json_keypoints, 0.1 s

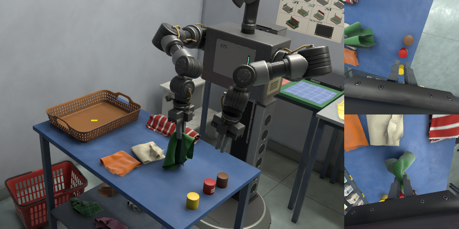R 550 68 151, 0 7 -100, -100 -4 0, 10. L 559 270 193, 7 -12 -99, 1 99 -12, 14. Base. Camera 1591 918 947, -67 -58 -47, -68 73 7
{"right": {"points": [549.6, 60.0, 270.5, 564.4, 68.8, 150.8, 534.6, 67.6, 150.8]}, "left": {"points": [551.5, 284.2, 312.3, 559.7, 286.4, 191.4, 559.2, 252.7, 195.5]}, "base": [0.0, 0.0, 0.000]}

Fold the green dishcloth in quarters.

{"right": {"points": [549.7, 60.1, 270.3, 562.5, 68.7, 150.6, 536.6, 67.7, 150.5]}, "left": {"points": [551.5, 284.0, 312.3, 559.7, 286.5, 191.4, 559.2, 252.3, 195.6]}}
